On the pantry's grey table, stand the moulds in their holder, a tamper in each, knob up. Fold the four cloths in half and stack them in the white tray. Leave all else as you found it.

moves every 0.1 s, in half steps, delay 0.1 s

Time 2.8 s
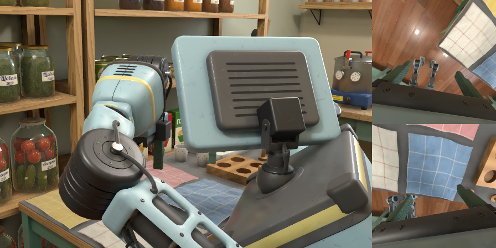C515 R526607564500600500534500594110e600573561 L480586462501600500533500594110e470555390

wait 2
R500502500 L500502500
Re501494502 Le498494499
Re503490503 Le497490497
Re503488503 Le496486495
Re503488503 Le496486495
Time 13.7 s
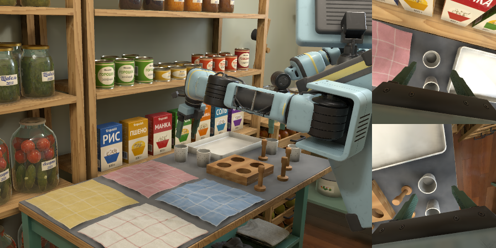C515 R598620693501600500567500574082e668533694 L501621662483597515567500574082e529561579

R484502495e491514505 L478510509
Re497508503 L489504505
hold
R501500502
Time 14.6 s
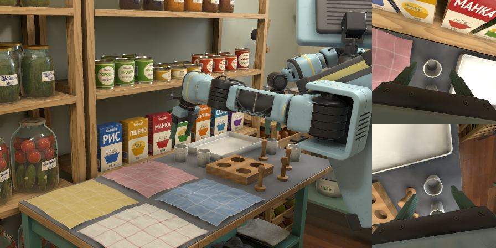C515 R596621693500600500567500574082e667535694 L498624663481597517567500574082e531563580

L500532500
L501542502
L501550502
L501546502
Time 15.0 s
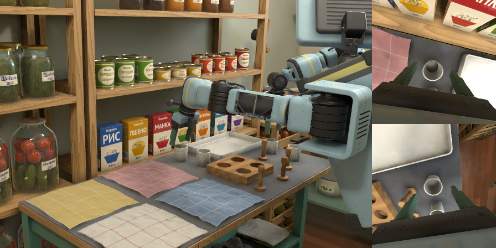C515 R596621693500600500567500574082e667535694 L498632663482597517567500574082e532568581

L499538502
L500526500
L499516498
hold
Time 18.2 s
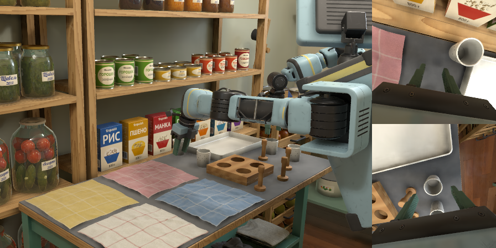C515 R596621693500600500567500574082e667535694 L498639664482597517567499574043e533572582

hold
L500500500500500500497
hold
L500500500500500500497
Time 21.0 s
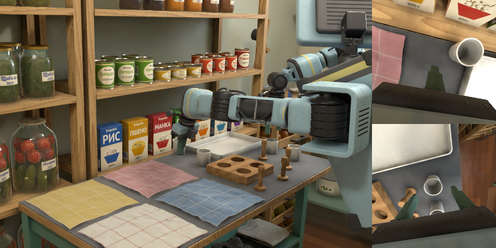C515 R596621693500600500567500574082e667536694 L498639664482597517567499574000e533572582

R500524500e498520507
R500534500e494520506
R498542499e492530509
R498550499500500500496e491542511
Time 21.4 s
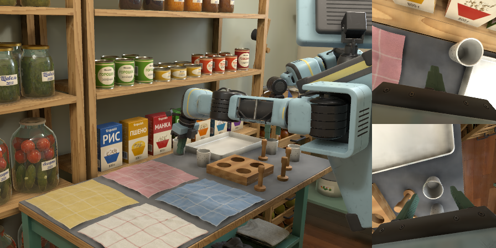C515 R596628693500600500567500574079e666541696 L498639664482597517567499574000e533572582

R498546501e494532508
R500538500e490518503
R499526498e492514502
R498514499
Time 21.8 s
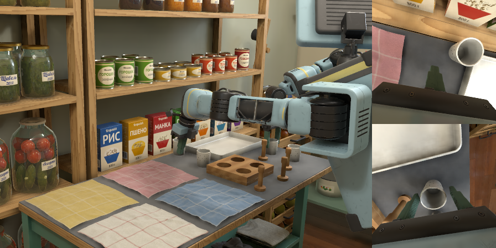C515 R595637693500600500567500574075e664546697 L498639664482597517567500574000e533572582

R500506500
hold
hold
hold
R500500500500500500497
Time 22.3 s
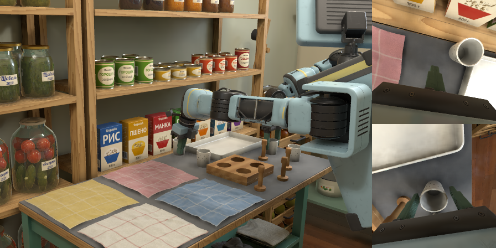C515 R595638693500600500567500574075e664547697 L498639664482597517567499574000e533572582

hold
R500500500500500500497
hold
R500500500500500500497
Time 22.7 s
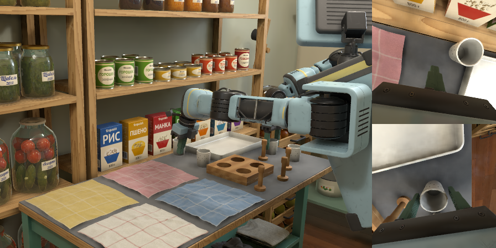C515 R595638693500600500567500574070e664547697 L498639664482597517567499574000e533572582

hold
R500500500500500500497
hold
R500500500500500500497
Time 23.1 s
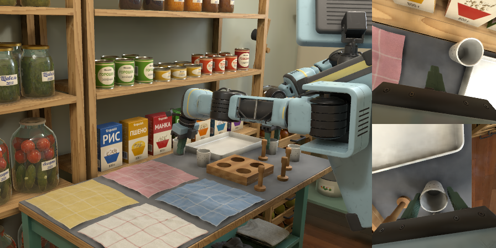C515 R595638693500600500567500574064e664547697 L498639664482597517567499574000e533572582

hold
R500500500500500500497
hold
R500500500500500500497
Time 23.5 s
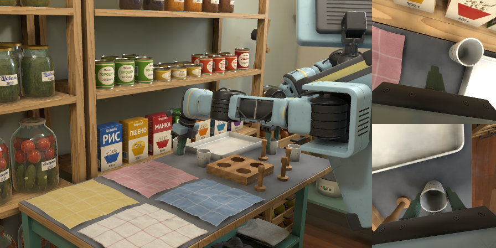C515 R595638693500600500567500574058e664547697 L498639664482597517567499574000e533572582

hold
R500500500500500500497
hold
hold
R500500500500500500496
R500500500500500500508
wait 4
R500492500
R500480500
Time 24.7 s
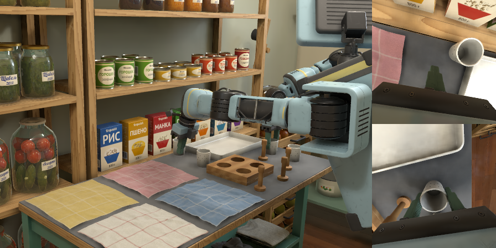C515 R595637693500600500567500574055e664546697 L498639664482597517567499574000e533572582

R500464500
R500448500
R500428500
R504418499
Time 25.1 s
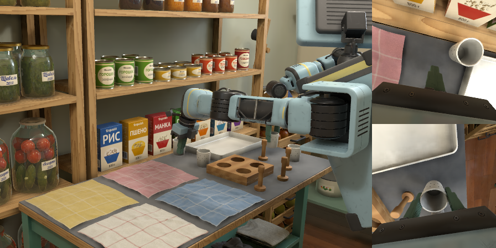C515 R596626693500600500567500574055e667541696 L498639664482597517567499574000e533572582

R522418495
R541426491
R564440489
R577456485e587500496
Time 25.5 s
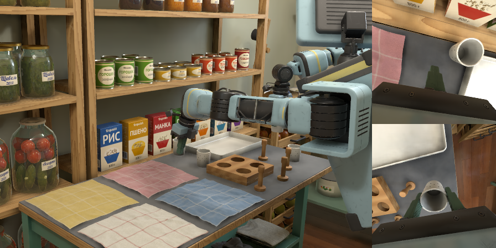C515 R604609691500600500567500574055e679534695 L498639664482597517567499574000e533572582

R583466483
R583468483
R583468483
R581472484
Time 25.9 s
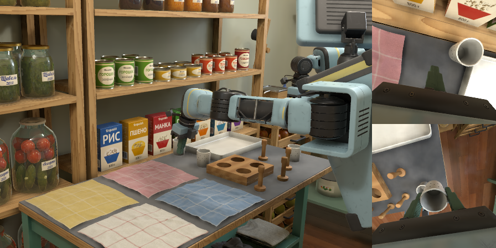C515 R623602687500600500567500574055e699537692 L498639664482597517567499574000e533572582

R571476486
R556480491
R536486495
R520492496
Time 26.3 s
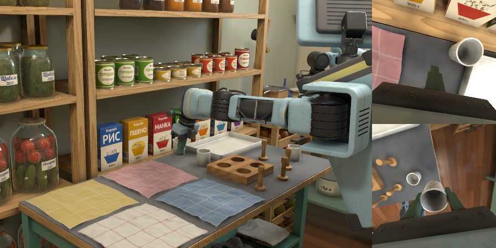C515 R635597685500600500567500574055e712543689 L498639664482597517567499574000e533572582

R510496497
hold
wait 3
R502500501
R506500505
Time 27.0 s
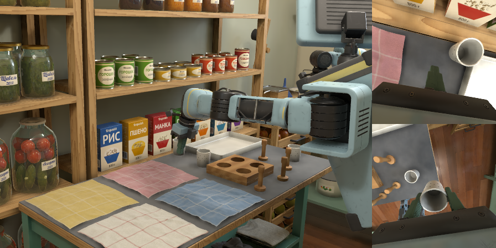C515 R637597685500600500567500574055e714544689 L498639664482597517567499574000e533572582

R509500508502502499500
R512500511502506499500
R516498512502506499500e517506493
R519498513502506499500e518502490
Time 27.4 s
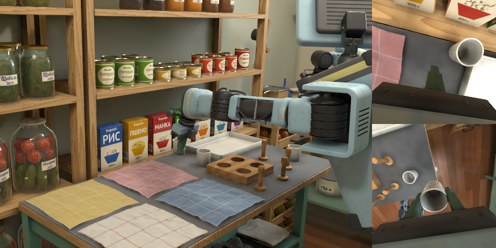C515 R639597687501600501569499572055e716546688 L498639664482597517567499574000e533572582

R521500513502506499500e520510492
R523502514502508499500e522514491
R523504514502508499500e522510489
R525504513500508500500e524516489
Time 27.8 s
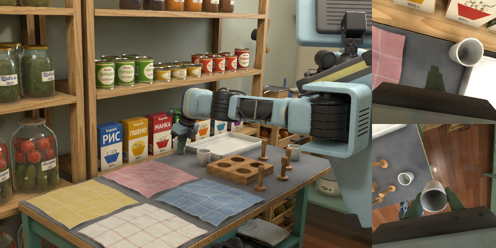C515 R644597690501600502573498568055e721548686 L498639664482597517567499574000e533572582

R525504513500506500500e522524491
R522508512500506500500e520524492
R519510509500506500500e519526492
R517510507498506501500e517528493
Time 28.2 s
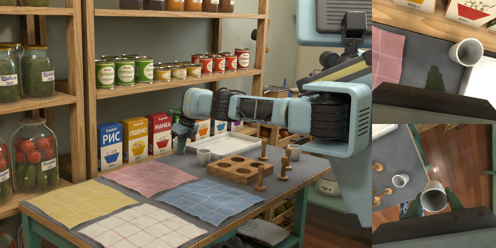C515 R649598692501600502576498565055e726554684 L498639664482597517567499574000e533572582

R514512504498504501500e513532496
R509514503498502501500e510534497
R505514503496502501500e506532498
R502514499496500501500e502530501
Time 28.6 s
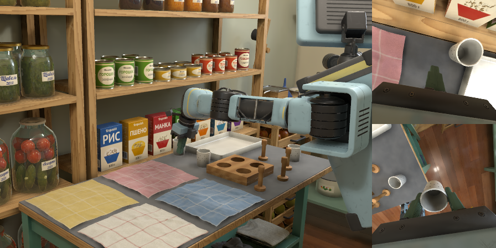C515 R652601693500600500578500562055e727562683 L498639664482597517567499574000e533572582

R495514497499498502500e502514499
R491512497499496502500e492534507 Le502498499
R488512495498494501500e485544511
R482514495498492501500e478548515
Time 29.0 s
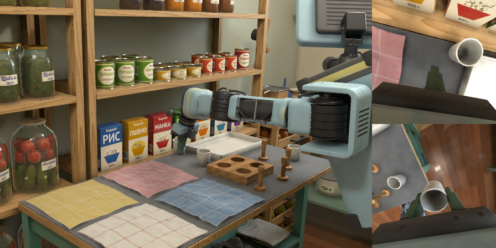C515 R651604693498600498578503563055e727567684 L498639664482597517567499574000e533572582

R479512494500490500500e476536516
R481508493500490500500e479526513
R481504493500492500500e481518512
R482504495501494498500e477514513
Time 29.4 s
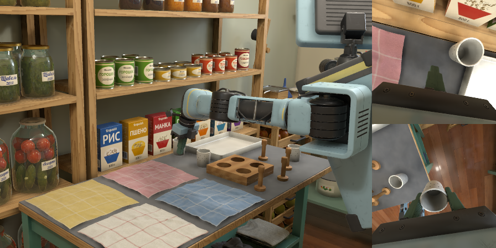C515 R647606692498600498573503568055e721574687 L498639664482597517567500574000e532572582

R484502496501494498500e476512511
R484502496502492499500e484508509
R486502496502492499500e484506509
R489498497502494499500e483506507
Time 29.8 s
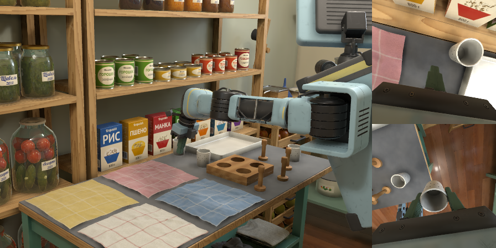C515 R644607691500600499569501572055e717576689 L498640664482597517567499574000e533572582

R489498499e487502506
R493502498500498500500e493502504
R496500499502498499500e497502503
R498498499
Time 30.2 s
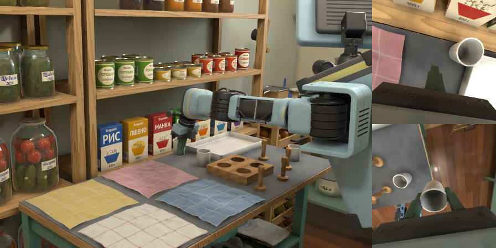C515 R642607690500600500567500574055e715576690 L498640664482597517567500574000e533572582

hold
hold
hold
R495500497
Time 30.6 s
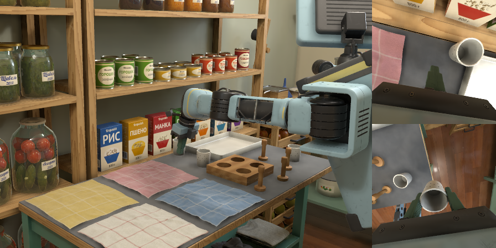C515 R642607690500600500567500574055e715576690 L498639664482597517567499574000e533572582

R485500492
R473500487e471514513
R463502482e459510517
R451502475e446508521
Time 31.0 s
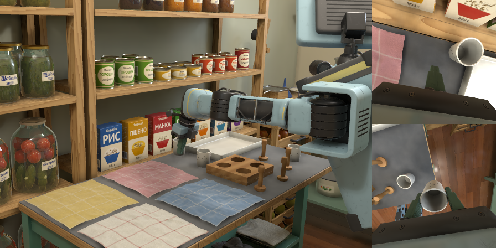C515 R636607688500600500567500574055e708579693 L498639664482597517567500574000e533572582

R438502469e432506523
R426504462498498501500e417498523
R418506458e415486522
R416504457e412476519
